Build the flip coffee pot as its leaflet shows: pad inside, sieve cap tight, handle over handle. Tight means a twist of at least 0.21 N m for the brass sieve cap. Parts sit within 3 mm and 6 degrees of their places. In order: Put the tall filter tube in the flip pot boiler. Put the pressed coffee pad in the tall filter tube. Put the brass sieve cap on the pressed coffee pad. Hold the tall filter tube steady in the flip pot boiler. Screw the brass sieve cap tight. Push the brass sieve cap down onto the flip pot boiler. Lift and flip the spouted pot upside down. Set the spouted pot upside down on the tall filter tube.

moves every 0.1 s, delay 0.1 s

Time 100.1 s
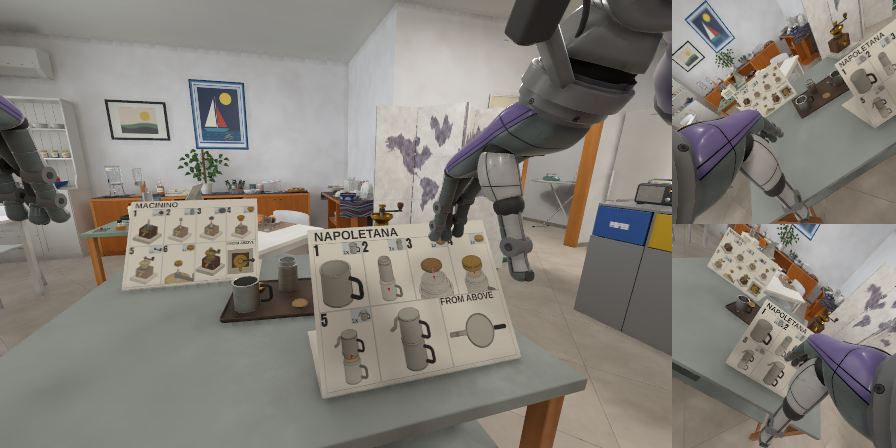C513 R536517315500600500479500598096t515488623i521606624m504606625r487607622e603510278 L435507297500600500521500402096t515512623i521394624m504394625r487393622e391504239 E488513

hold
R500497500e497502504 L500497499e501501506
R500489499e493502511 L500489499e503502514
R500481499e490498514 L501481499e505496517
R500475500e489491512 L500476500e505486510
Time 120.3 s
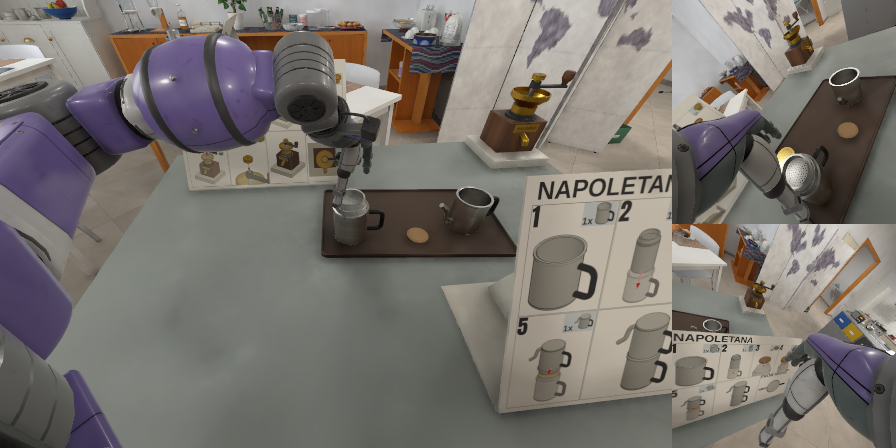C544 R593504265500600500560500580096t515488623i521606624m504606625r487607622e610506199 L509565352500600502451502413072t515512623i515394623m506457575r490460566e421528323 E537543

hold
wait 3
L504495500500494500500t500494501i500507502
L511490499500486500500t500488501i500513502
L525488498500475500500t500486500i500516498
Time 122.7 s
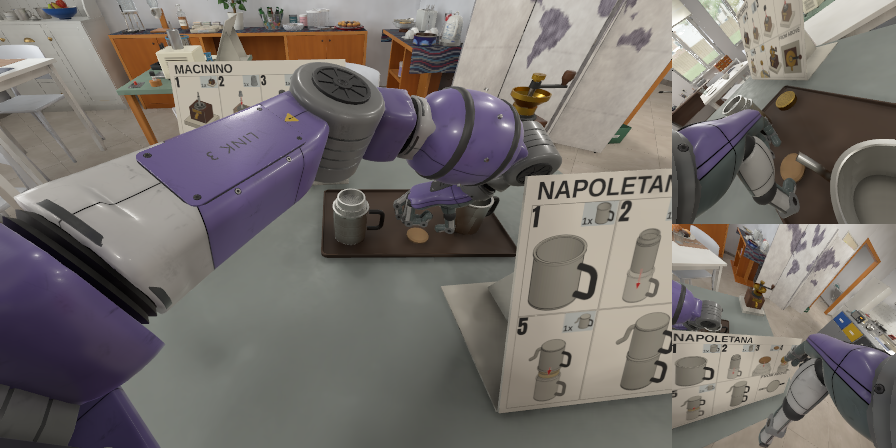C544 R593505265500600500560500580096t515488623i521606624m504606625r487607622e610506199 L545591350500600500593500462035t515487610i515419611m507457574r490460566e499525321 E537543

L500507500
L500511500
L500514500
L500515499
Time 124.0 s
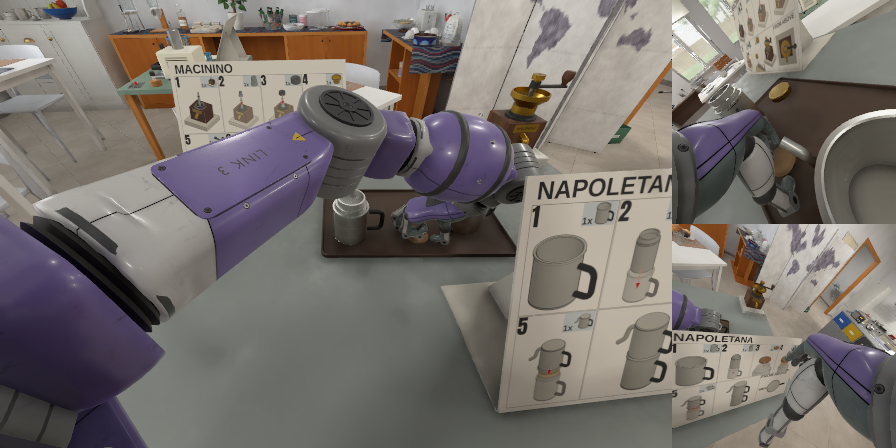C544 R593505265500600500560500580096t515488623i521606624m504606625r487607622e610506199 L545599349500600500592500462030t516484607i516422608m507457574r490460566e500530320 E537543

Lt501495500i500505500
Lt500500499i500501500
Lt500497499i500503499m500500498r500500499
Lt500496498i501504498m500500497r500500497
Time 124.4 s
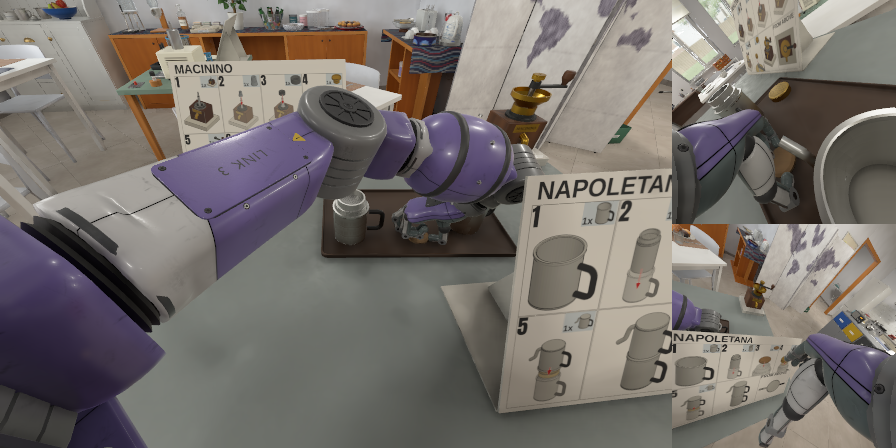C544 R593504265500600500560500580096t515488623i521606624m504606625r487607622e610506199 L545599349500600500592500462026t516482607i516425608m507457574r490460566e500530320 E537543

Lm500500497
Lt500495499i500505499m500500497r500500497
Li500505499m500500497r500500497
Lm500500497r500500497
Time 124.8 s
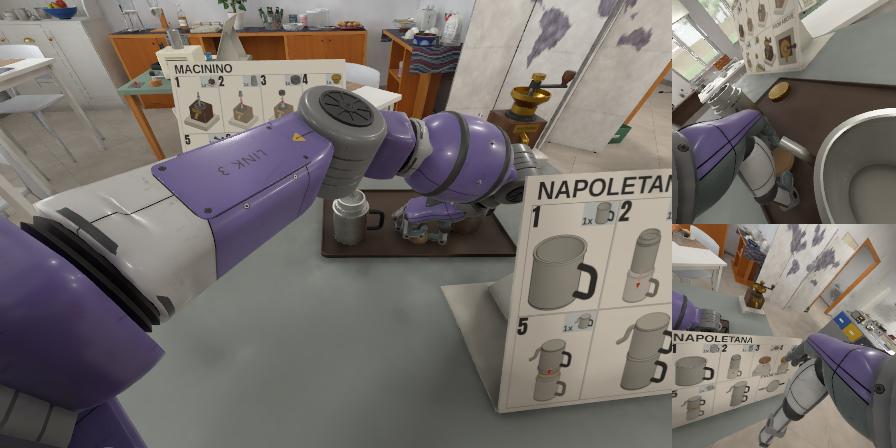C544 R593504265500600500560500580096t515488623i521606624m504606625r487607622e610506199 L545599349500600500592500462024t516480606i516425607m507457570r490460563e500530320 E537543

Li501505499m500500497r500500497
L500498500
L500495500m500500497r500499497
L500487500
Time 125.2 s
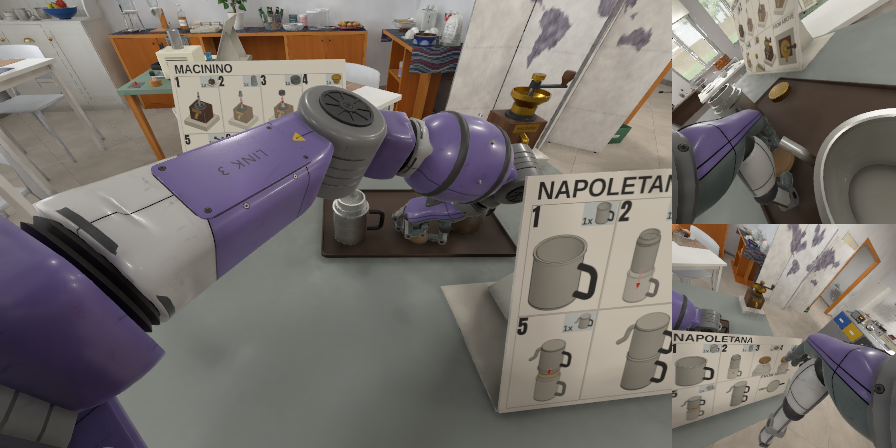C544 R593504265500600500560500580096t515488623i521606624m504606625r487607622e610506199 L545598349500600500592500462024t516480606i517425608m507457567r490460559e500529320 E537543

L500478500m500500497
L499466500m500499498r500499499e496479503
L498456500500502500500e492469503
L493456501500508500500e485462505
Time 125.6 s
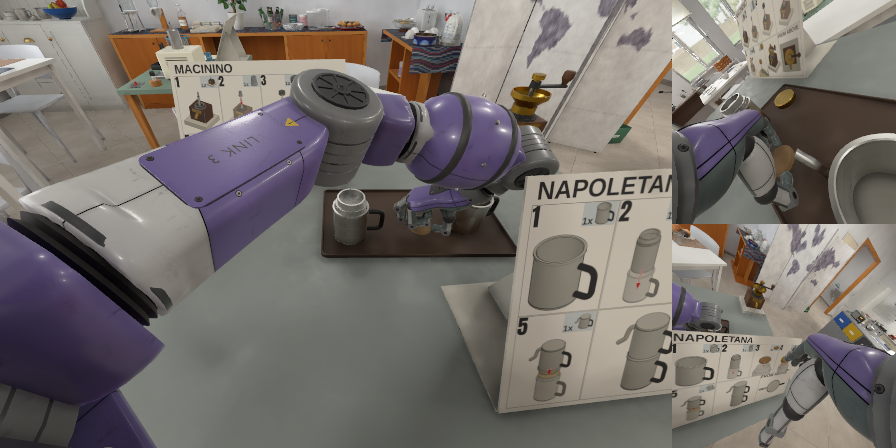C544 R593505265500600500560500580096t515488623i521606624m504606625r487607622e610506199 L544587349500600500592500462025t516480606i517425608m507456564r490459557e498521321 E537543

Re500500499 L487462501500516500500m500499499r500499499e476459507
L477472502500526500500e460460511
L470482502499533500500e449468513
L466487502499538501500e440475512
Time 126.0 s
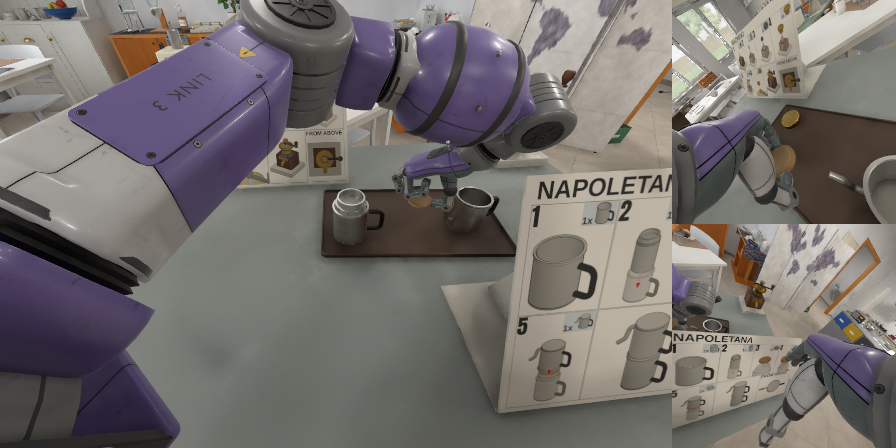C544 R593505265500600500560500580096t515488623i521606624m504606625r487607622e610506199 L537573350500600501578500437025t516480606i517425608m507455563r490457556e482505325 E537543

L465490502499540501500e436488511
L466490502499540500500
L466490502499540500500
L466490501500540500500e424512498
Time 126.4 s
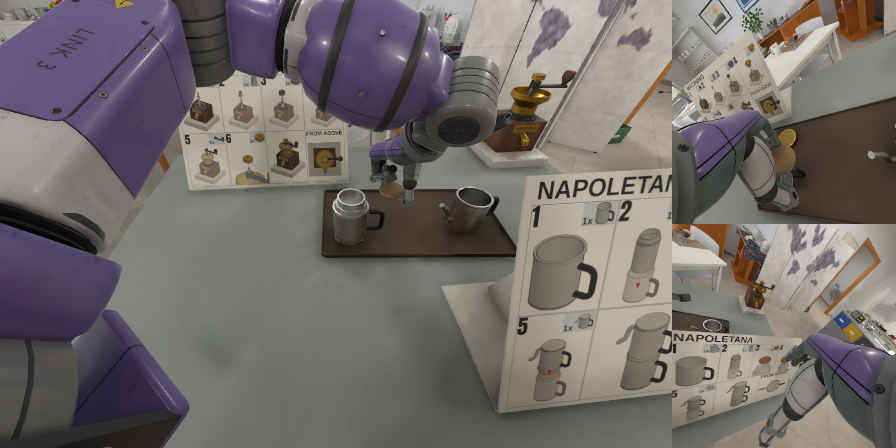C544 R593504265500600500560500580096t515488623i521606624m504606625r487607622e610506199 L525569351500600500538500407025t516480606i517425608m507455563r490457556e462502328 E537543

L467492501500539500500
L471498502500538500500
L479504502500535500500
L487508501500528500500
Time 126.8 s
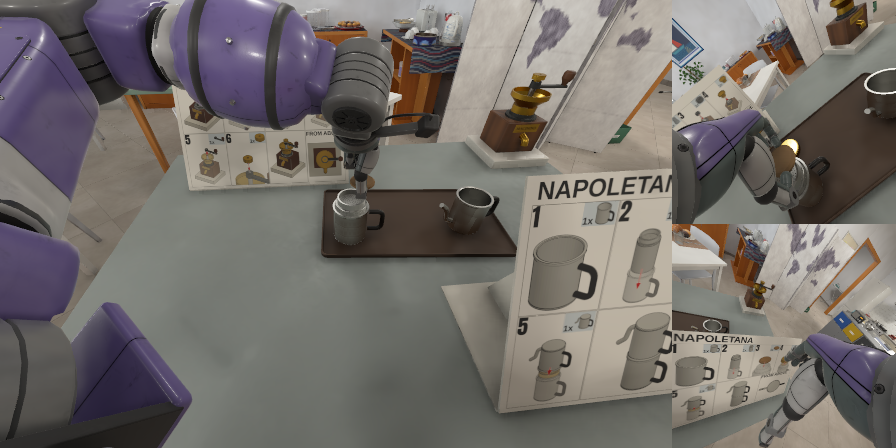C544 R593504265500600500560500580096t515488623i521606624m504606625r487607622e610506199 L511567352500600500476500403025t516480606i517425608m507455563r490457556e427510324 E537543

L494509501500518500500
L498506500499509500500
hold
hold
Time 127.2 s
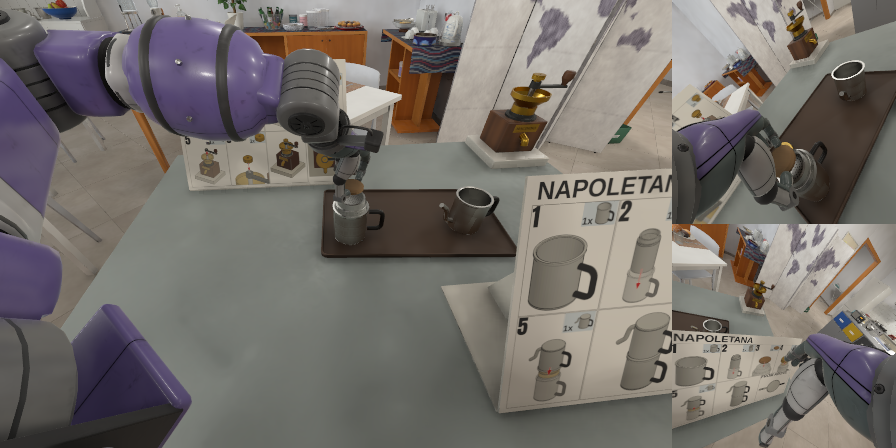C544 R593505265500600500560500580096t515488623i521606624m504606625r487607622e610506199 L508569352500600500454500411025t516480606i517425608m507455563r490457556e421513322 E537543

hold
hold
L501502500
L501505500
L500508500
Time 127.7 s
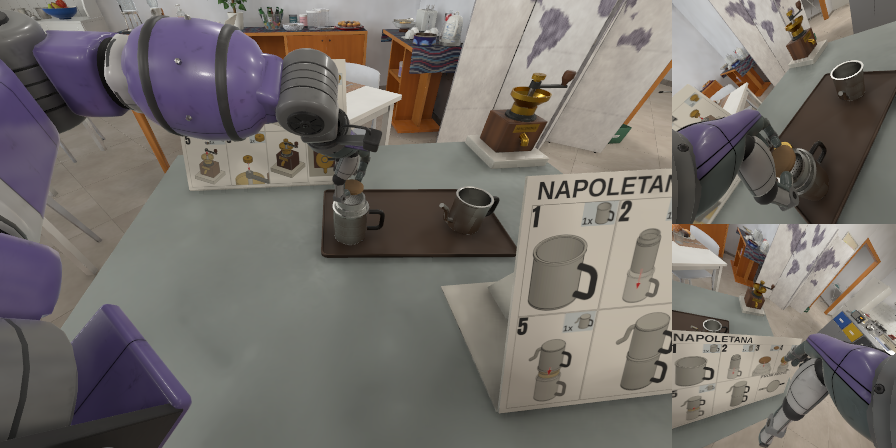C544 R593504265500600500560500580096t515488623i521606624m504606625r487607622e610506199 L508570352500600500454500411025t516480606i517425608m507455563r490457556e422514323 E537543

L500509500
L500508499
L500506499
L500503500
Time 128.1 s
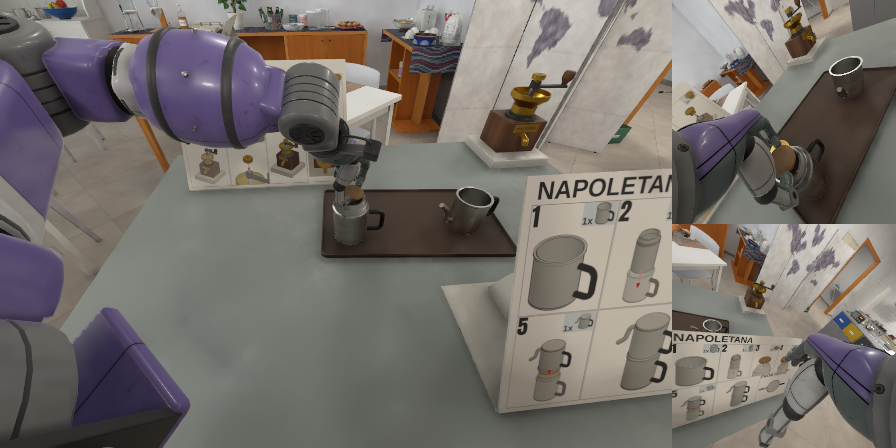C544 R593504265500600500560500580096t515488623i521606624m504606625r487607622e610506199 L508573352500600500454500411025t516480606i517425608m507455563r490457556e422515323 E537543

hold
Lt501496500i500505498r500499500
hold
L500500500500501500500t501497500i501504499
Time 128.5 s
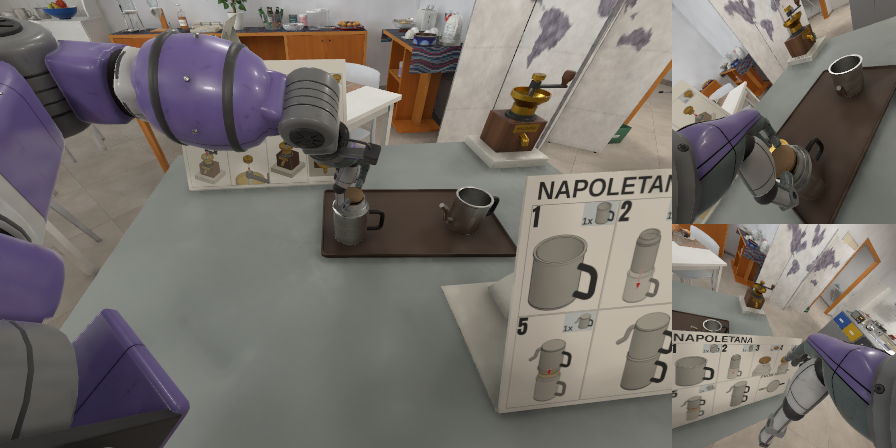C544 R593504265500600500560500580096t515488623i521606624m504606625r487607622e610506199 L508574352500600500454500411025t516480607i516426607m507455563r490457556e422515323 E537543

Lt500499499i500501500r500501500
Lt499500499i500499500
Lt499501499i500498500
L500499500t499502500i500498500
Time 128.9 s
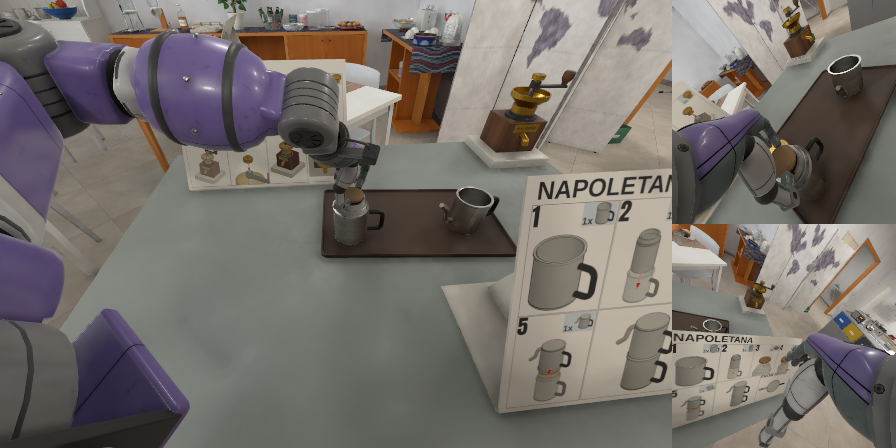C544 R593504265500600500560500580096t515488623i521606624m504606625r487607622e610506199 L508574352500600500454500411027t516481606i516424607m507455563r490457556e422515323 E537543

Lt500503501i500498500
L500498500t499505505i499496504m500501502r500500502
L500493500t499504504m500501505r500501505
L500487500m500500506r500501505
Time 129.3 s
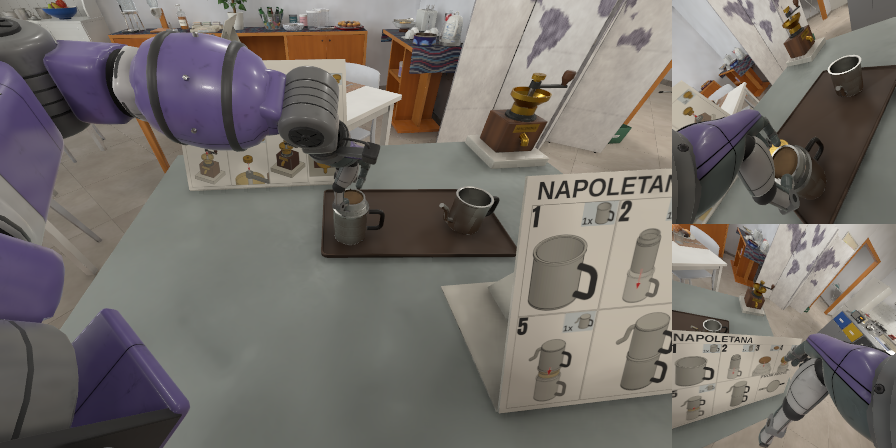C544 R593505265500600500560500580096t515488623i521606624m504606625r487607622e610506199 L508573352500600500454500411031t516484608i516421609m507455563r490458556e422515323 E537543

L500484500t500501500m500500506r500501506
L500485500m500500506r500501505
L500491500m500501505r500501504
hold
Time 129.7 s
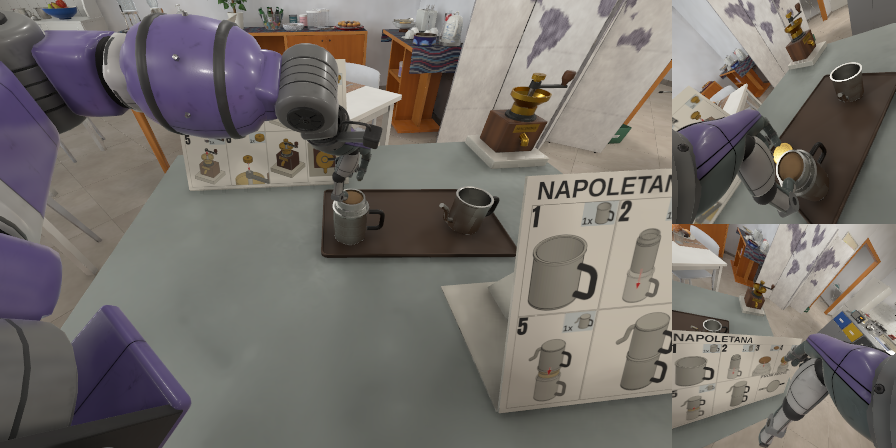C544 R593504265500600500560500580096t515488623i521606624m504606625r487607622e610506199 L508567352500600500454500411034t515487610i515419611m507456572r490459564e421513322 E537543

Lr500500501
L500500500
hold
Lt501502503i500497504m499500504
Lt502508510i502489511m499495523
Lt501517513i505481512m498472544
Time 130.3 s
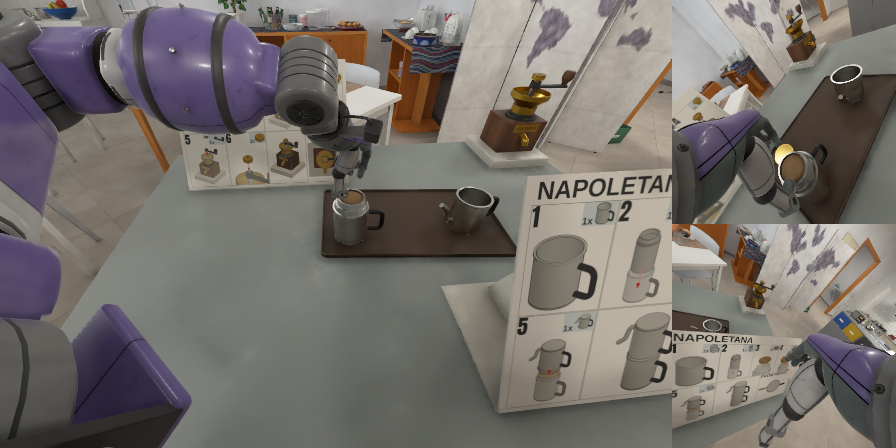C544 R593504265500600500560500580096t515488623i521606624m504606625r487607622e610506199 L508567352500600500454500411040t516490614i516414617m506457582r490460566e421513322 E537543

Lt500521509i505481507m499448543
Lt499516503i506491503m500446526
Lt500507500m503466506
Lt499503499i503498500m502484500
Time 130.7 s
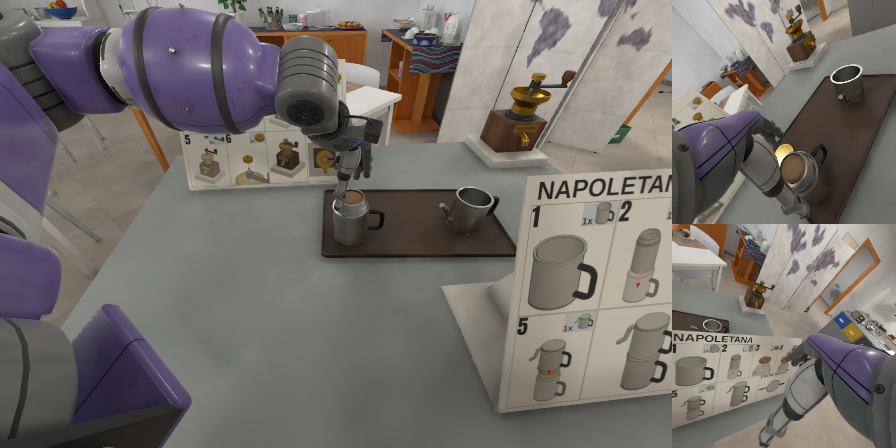C544 R593504265500600500560500580096t515488623i521606624m504606625r487607622e610506199 L508567352500600500454500411096t516511623i523396625m505400626r490460566e421513322 E537543

hold
hold
hold
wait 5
L500495501500494500500t500491502i500505501m500506500
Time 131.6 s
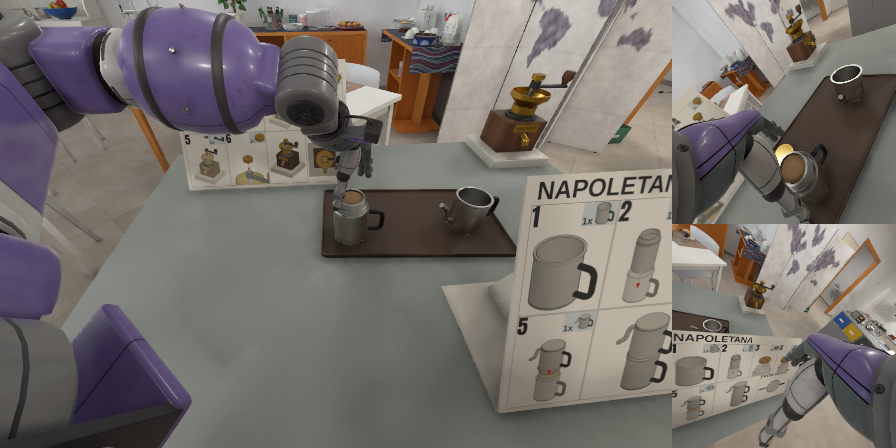C544 R593504265500600500560500580096t515488623i521606624m504606625r487607622e610506199 L508567352500600500454500411096t515512623i524394624m506394625r490460566e421513322 E537543

L500489503500487500500
L501485510501478500500i500505500m500506500
L501485518500471500500i500501500m500501500e526484508
L502489529500465500500t500493501i500503501m500503501r500500499e534484510
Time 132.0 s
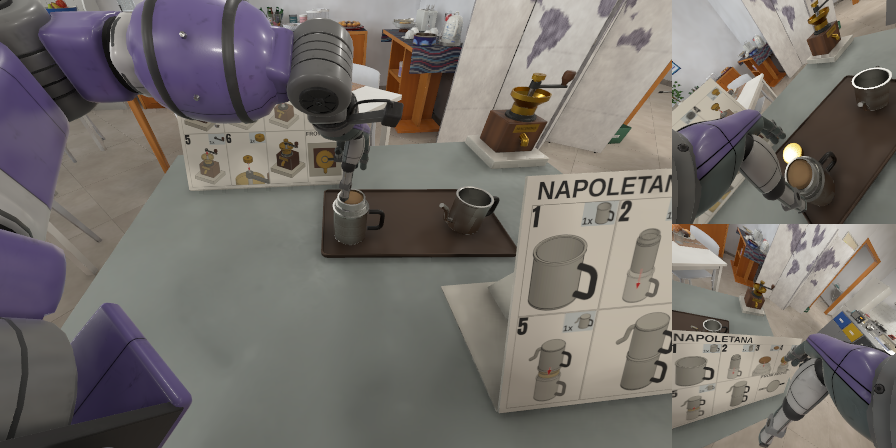C544 R593504265500600500560500580096t515488623i521606624m504606625r487607622e610506199 L508562355500600500475500403088t515504624i524400625m506401625r490460566e425511324 E537543

L503494537500462500500t500499500i500502500m500501500r500500501e542487511
L503501540500461501500t500496500i500504500m500503500r500500499e545492511
L502505538500461501500t500494501i500505501m500505500r500500497e546496509
L501513531501460501500t500503500i500501500m500501500r500500501e546503508
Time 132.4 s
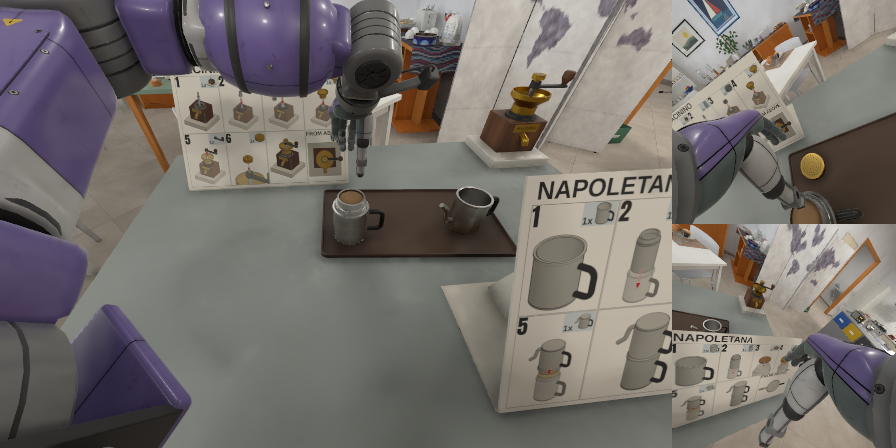C544 R593505265500600500560500580096t515488623i521606624m504606625r487607622e610506199 L509560369500600499528499404081t515499625i524404625m506403625r490460565e440506328 E537543

L501523522501460501500i500499500r500500502e546511507
L501533512501461500500r500500502e542515505
L500540504501461500500t500502499
L500541501501463500500
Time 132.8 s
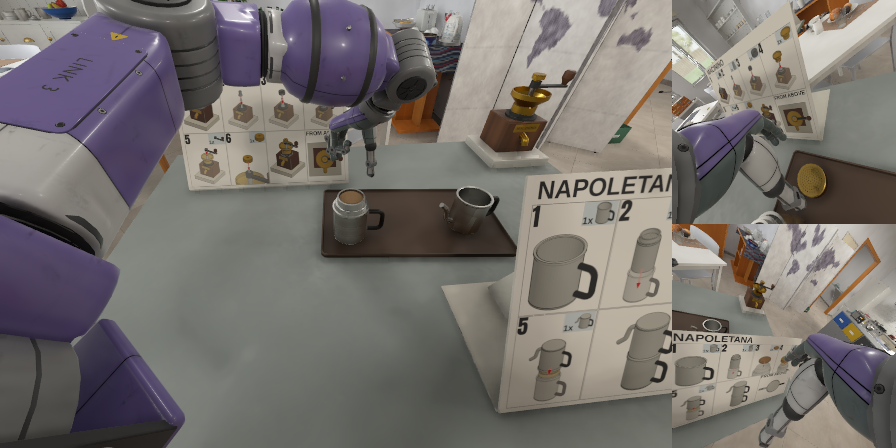C544 R593504265500600500560500580096t515488623i521606624m504606625r487607622e610506199 L510571377500600500576499435084t515503625i524404626m506404625r490460566e459509330 E537543

L500538500500467501500
L500529500500474500500
L500520499500482500500
L500509500501491500500
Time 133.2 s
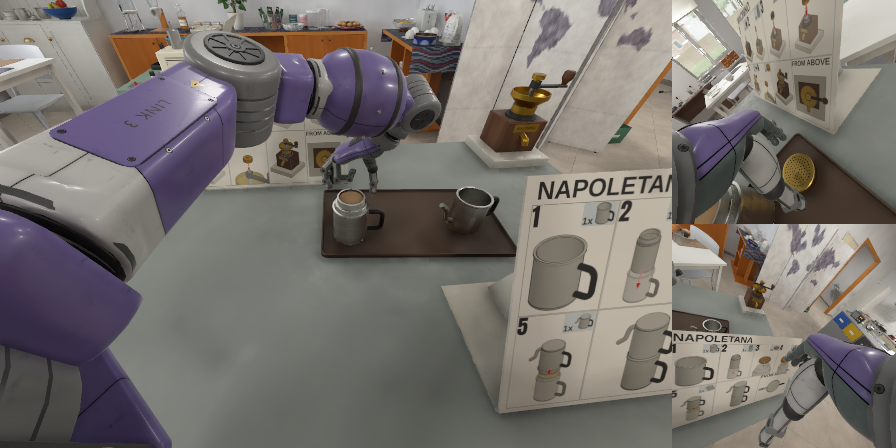C544 R593505265500600500560500580096t515488623i521606624m504606625r487607622e610506199 L510585377500600500597500475085t515503624i524403626m506404625r490460566e474521330 E537543

hold
hold
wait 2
L500504500t500494500i500504500m500505500
L500508500
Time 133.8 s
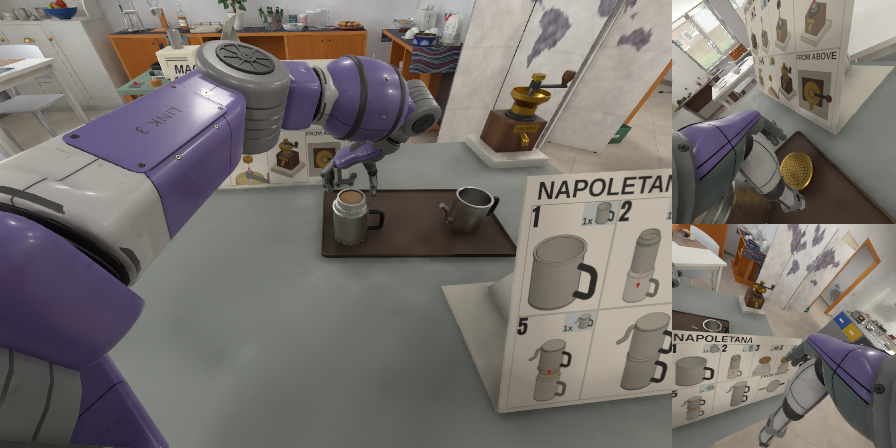C544 R593504265500600500560500580096t515488623i521606624m504606625r487607622e610506199 L510586377500600500597500478085t515503624i524403626m506404625r490460566e474522330 E537543

L500513500t500495500m500505500
L500516500t500495500i500503500m500505500
L500516500t500495500i500503500m500505500
L500512500t500495500i500503500m500505500
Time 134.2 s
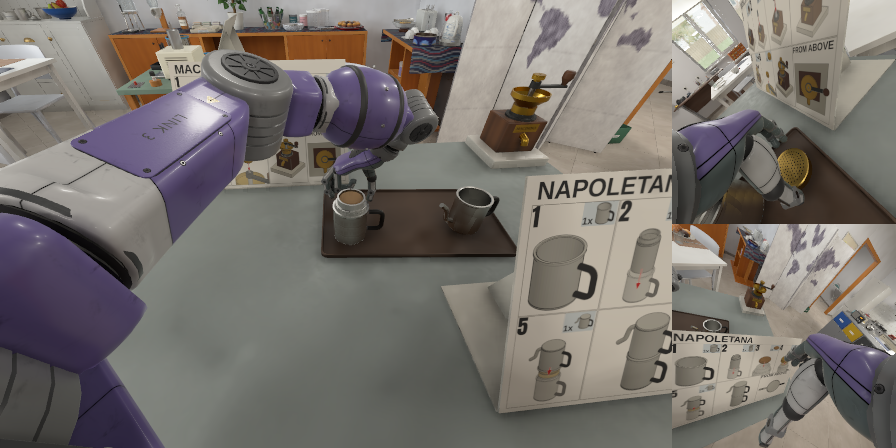C544 R593504265500600500560500580096t515488623i521606624m504606625r487607622e610506199 L510591377500600500597500478073t515496624i524408626m506410625r490460566e475524330 E537543

L500506500t500495500i500503500m500505500
Lt500495500i500503500m500505500
Lt500496500i500503500m500505500
Lt500496500i500504500m500505500
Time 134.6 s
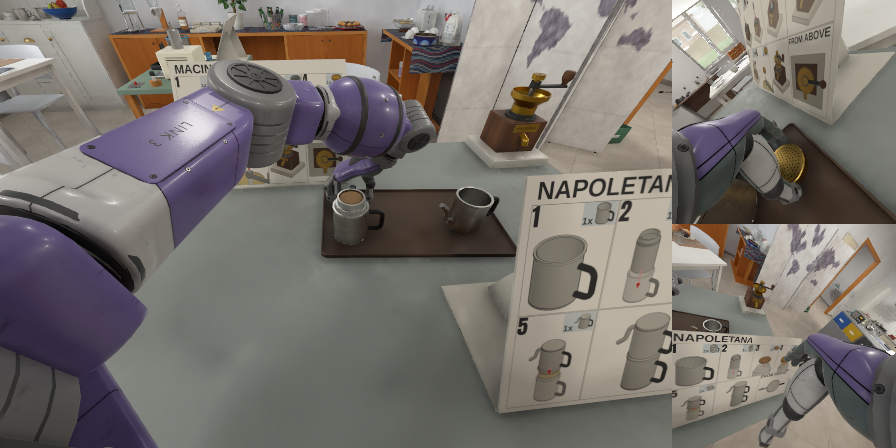C544 R593504265500600500560500580096t515488623i521606624m504606625r487607622e610506199 L510594377500600500597500478061t515490624i524412626m506416625r490460566e475526330 E537543

Lt500501500m500499500
Li500504500m500499500
Li500504500
Li500504500
Lt500499500i500499500
Lt501485499i499505499m500507499r500500499
Lt502471495i499512498m500514497r500500497
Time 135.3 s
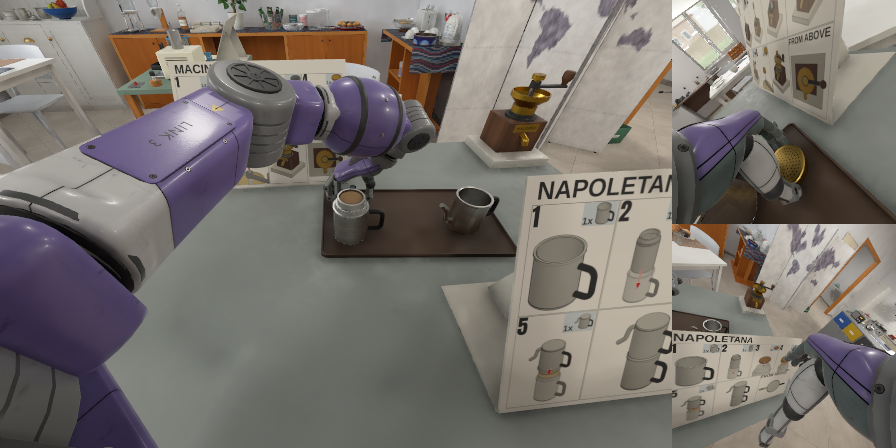C544 R593504265500600500560500580096t515488623i521606624m504606625r487607622e610506199 L510594377500600500597500478059t515491624i524418626m506416625r490460566e475526330 E537543

Rr500499500 Lt503462491i499519497m500518495
Ri501500500m501500500r500480501 Lt502464491i499519497r500500497
Ri502500500m502500500r501448487 Lt502463490i498521497m499520495r500500497
Ri502500500r502438457
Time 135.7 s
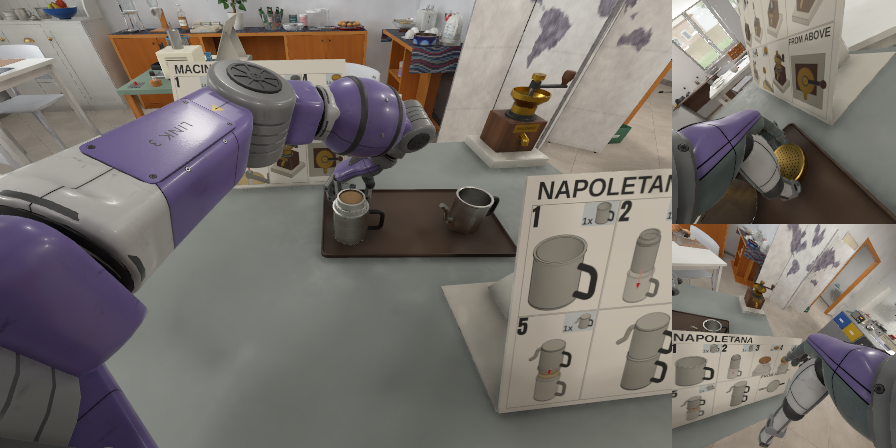C544 R593504265500600500560500580096t515488623i522605624m505606625r487593623e610506199 L510594377500600500597500478053t515487624i525419625m506418625r490460562e475526330 E537543

Rr502459447 Lr500500497
Rr502487462
Rr501498487 Lt503462490r500499497
Rr500500495
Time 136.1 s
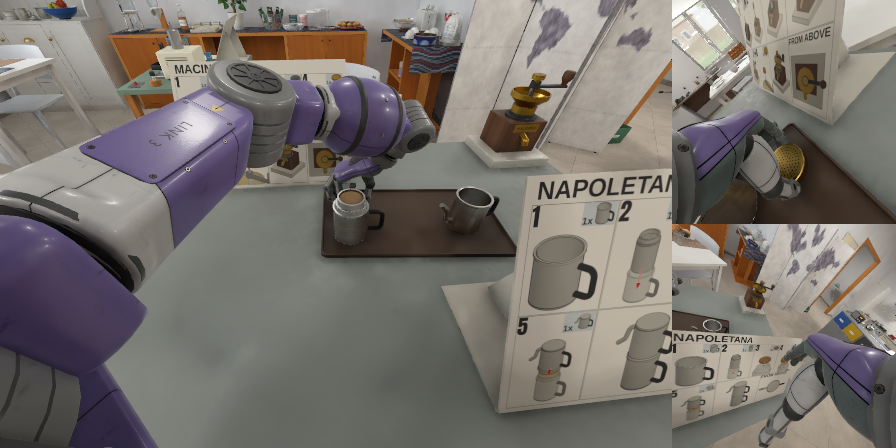C544 R593504265500600500560500580096t515488623i523606624m506606625r490540570e610506199 L510594377500600500597500478053t515487624i524419625m505419625r490459559e475526330 E537543

L500499500
L500493500500502500500r500499498e498491500
L500483500500504500500
L500467500500509500500
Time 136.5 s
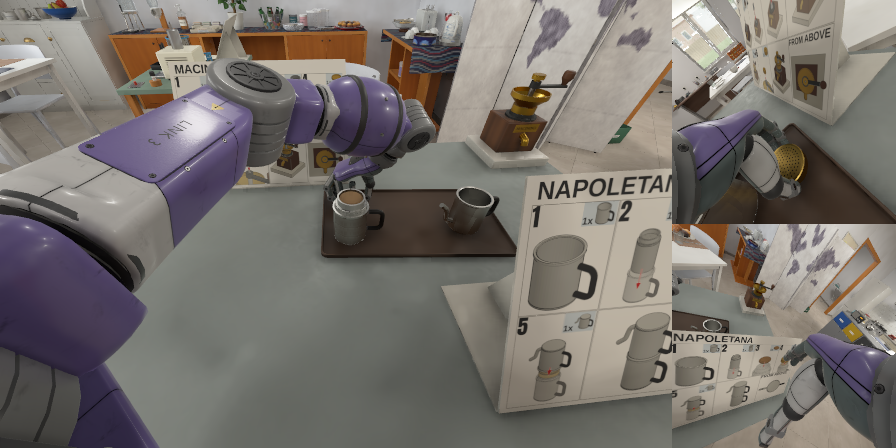C544 R593504265500600500560500580096t515488623i523606624m506606625r490540566e610506199 L510592377500600501597500476053t515487624i524419625m505419625r490458557e474523330 E537543

L500453500499515500500
L500445497499521500500
L499447490500524500500e470466498
L498458476500525500500
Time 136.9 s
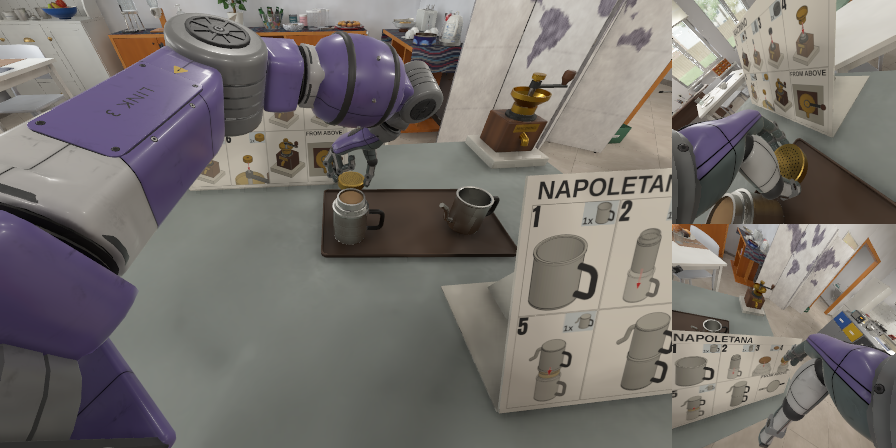C544 R593504265500600500560500580096t515488623i523606624m506606625r490540566e610506199 L510573376500600500589500454053t515487624i524419625m505419625r490458556e465511331 E537543

L498472462500525500500
L497487453499525500500
L497497451499523500500
L498505463499517501500
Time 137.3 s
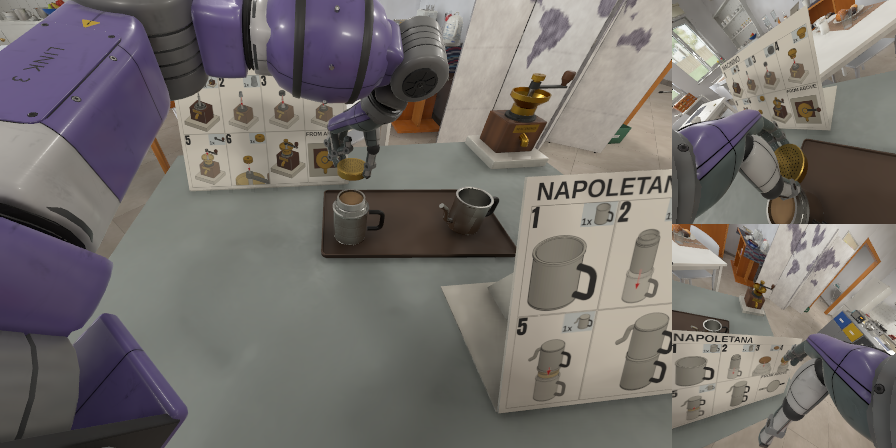C544 R593505265500600500560500580096t515488623i523606624m506606625r490540566e610506199 L509563361500600501566500425053t515487624i524419625m505419625r490458556e451506329 E537543

L499508478499512501500e491498498
L500506491499506500500e496499499
hold
hold
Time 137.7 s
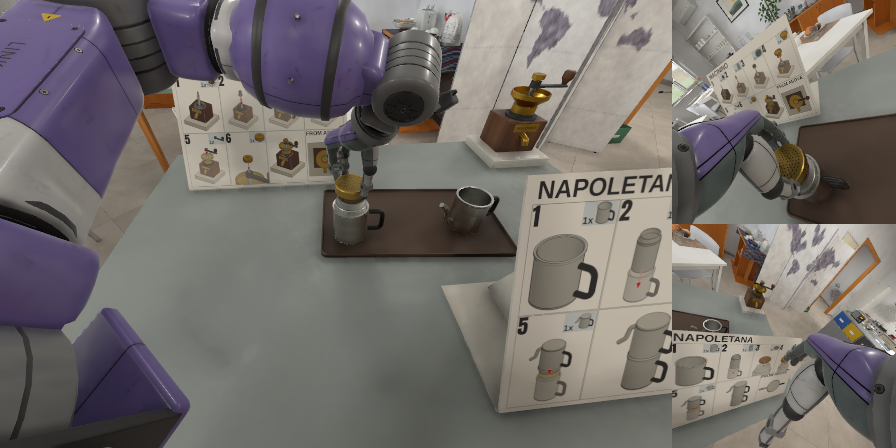C544 R593504265500600500560500580096t515488623i523606624m506606625r490540566e610506199 L508565352500600500554500416053t515487624i524419625m505419625r490458556e448505329 E537543

hold
hold
L500502500
L500504500
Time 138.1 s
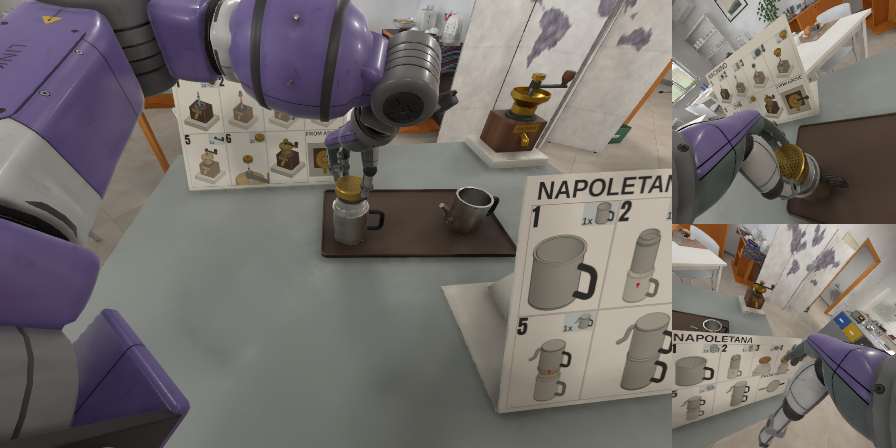C544 R593505265500600500560500580096t515488623i523606624m506606625r490540566e610506199 L508565352500600500554500416053t515487624i524419625m505419625r490458556e448505329 E537543

L500507500
L500510499
L500511499
L500510500
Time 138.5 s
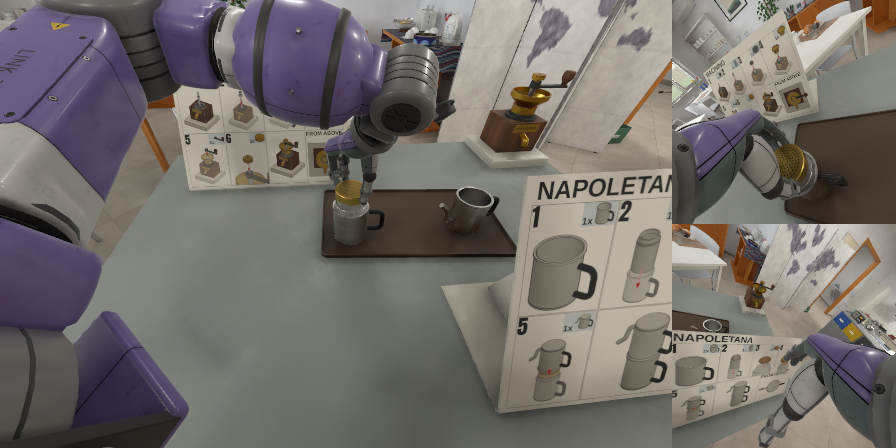C544 R593505265500600500560500580096t515488623i523606624m506606625r490540566e610506199 L508569352500600500555500416053t515487624i524419625m505419625r490458556e448507330 E537543

L500508500
L500506500
hold
hold
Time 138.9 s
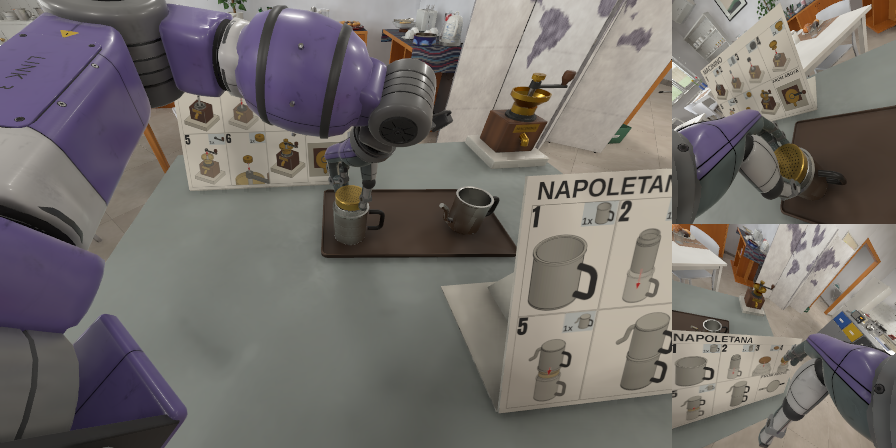C544 R593505265500600500560500580096t515488623i523606624m506606625r490540566e610506199 L508571352500600500554500416053t515487624i524419625m505419625r490458556e448508330 E537543

R494505502501501501500t500503501i500494501m500497500e500499496 L500503500500502500500
R487512505503502502500t500505501i500492501m500495500e500499493 L500504500500506500500
R477521509506504504500e499496487 L500505500500517500500
R469527513509506506500t500505501m500495500e499496488 L500505500500529500500
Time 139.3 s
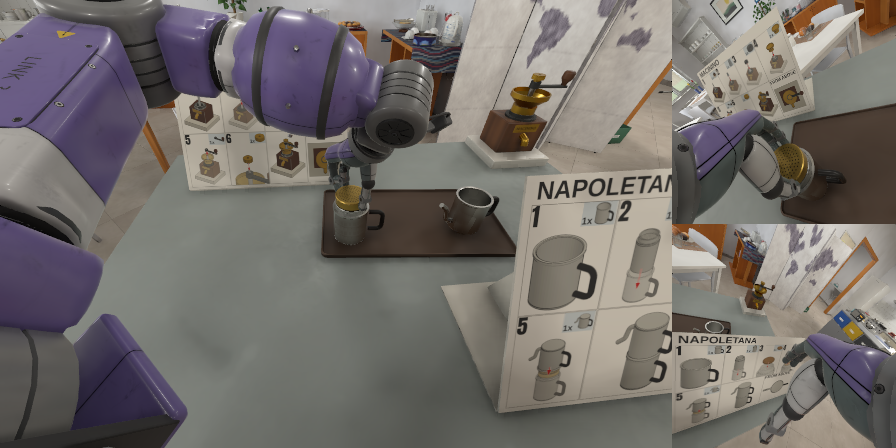C544 R588509267497600504563498578092t515492624i523598625m506602625r490540566e610505197 L508571352500600501545500411053t515487624i524419625m505419625r490458556e446508330 E537543

R462530517510508507500t500502500m500499500e499497500 L499506500499542501500
R459527521511508507500t500508502i500496501m500497501r500500499e499499515 L499506500499551501500t502462489i497521496m501519495r500499500
R457519527511507507500t500502500i501500500m500498500e497496529 L499506500499556500500
R458510531511507508500t500504501i500498500m500497500e493492538 L499506499500556500500
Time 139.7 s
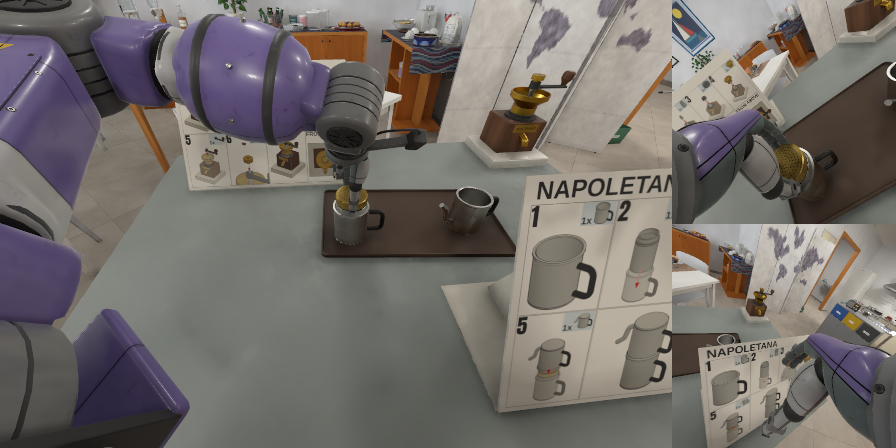C543 R573519275491598518570494571085t515497625i523596626m506599626r490540566e610504198 L509571352500600500490500401053t515487624i523419625m505419625r490457556e434510327 E537543

R460505533510507507500t500509501i500495501m500495500r500500498 L499506499500554500500
R462502532509507507500t500498499i500501500m501500500r500500501 L499506500499551500500
R465501530509506506500 L499506500499547500500
R466501530509506506500 L499506500499546500500
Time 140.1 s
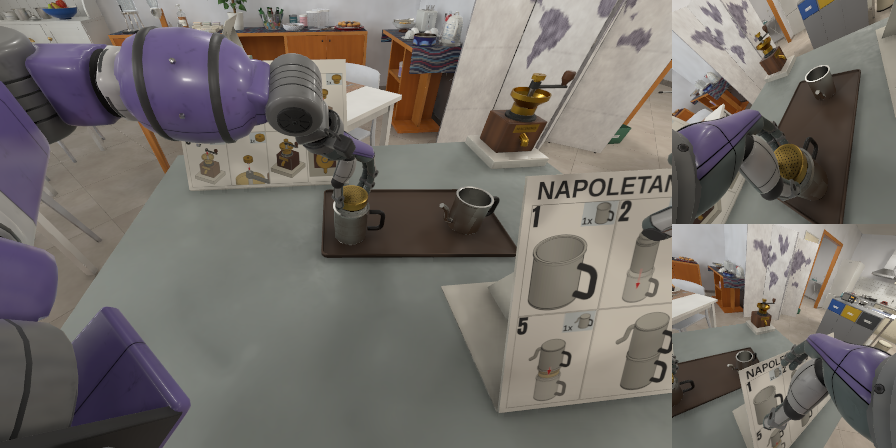C544 R555521290483592534579492561082t515499625i524596626m507597626r490540566e605500219 L509571352499600500420499440053t515487624i523419625m505419625r490457556e416517320 E537543

R466501530509506506500 L499505500500545500500
R467501529508506506500 L499505501500544499500
R466501529509506506500 L499505501499545500500
R466504530509506506500 L499505501499548500500
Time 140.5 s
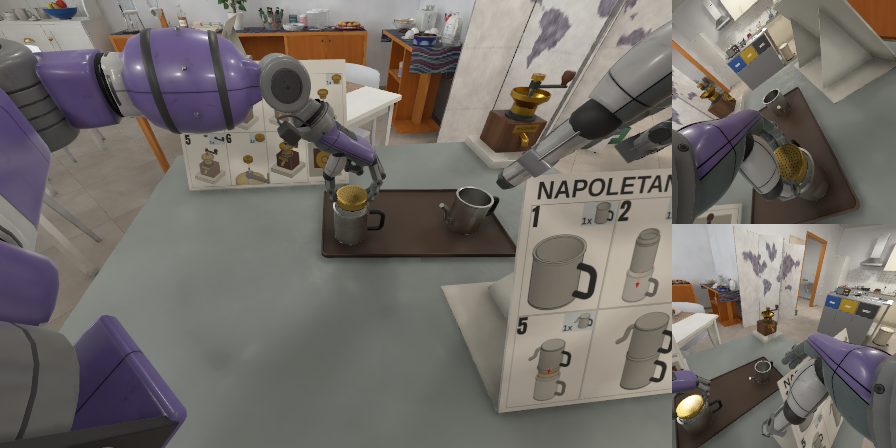C543 R541521303479586547584491553086t515496624i524597626m507598626r490540566e596497236 L508571352500600501400500499053t515487624i523419625m506419625r490457556e419519322 E537543

R465510533510507506500e471497536 L500506501499553500500
R465521533511508507500e469494532 L500506501499556500500
R469531531511508507500e471502530 L500505500500557500500
R473540529511508507500e474516532 L500505500500556501500
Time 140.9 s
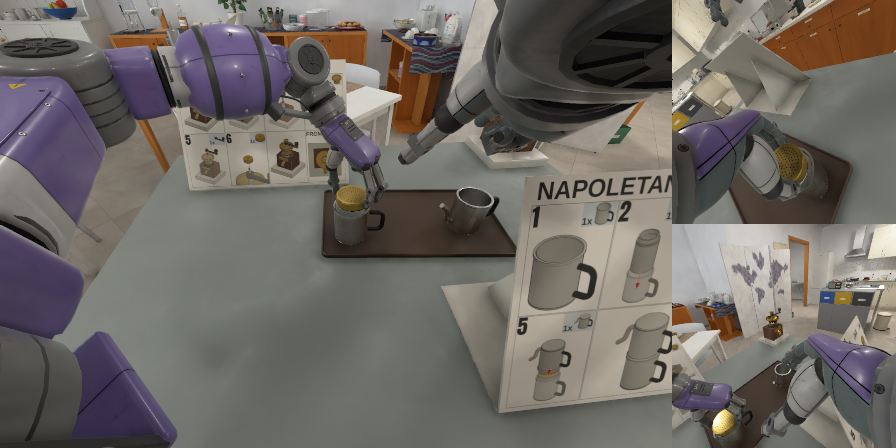C543 R527528316478576561590492542086t515496624i524597626m507598626r490540566e584497250 L508571352501600501427500569053t515487624i523419625m506419625r490457556e434519329 E537543

R475544529511507507500 L501505500500553501500
R475546529512507507500e472537533 L501504500499543501500
R476547528511508507500e472542530 L500503500499530501500
R481544525510507507500 L500497500500517501500
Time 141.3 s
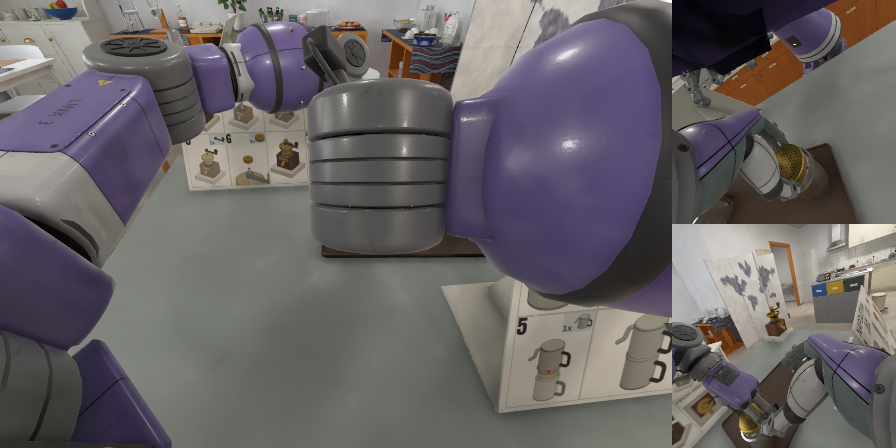C544 R516546328478563574595496531086t515496624i524597626m507598626r490540566e572510263 L508571352500600500479500598053t515487624i523419625m506419625r490457556e451520332 E537543

R486542523509507506500 L500488500
R492531517507505505500e486533510 L500478500e503487499
R496520509505503503500e493529505 L500470499
R500510504e499518501 L500472499
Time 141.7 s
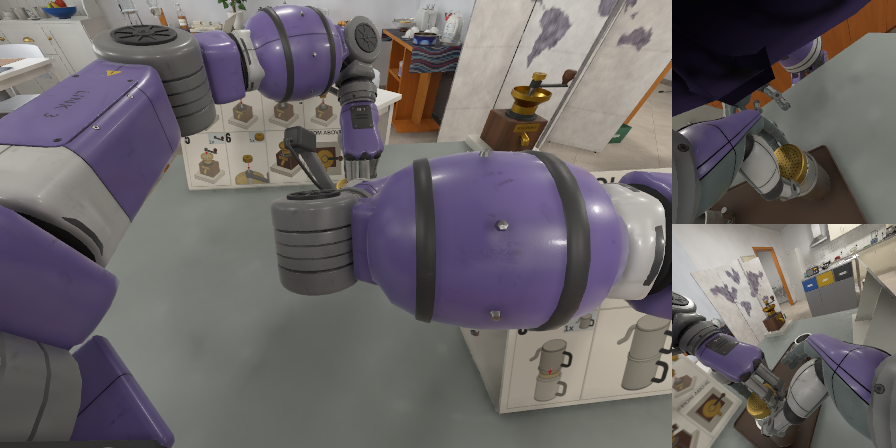C544 R512559336480554582597500524086t515496624i524597626m507598626r490540566e565524268 L508563352500600500486500599053t515487624i523419625m506419625r490457556e453516332 E537543

L500479500
L500486500
hold
hold
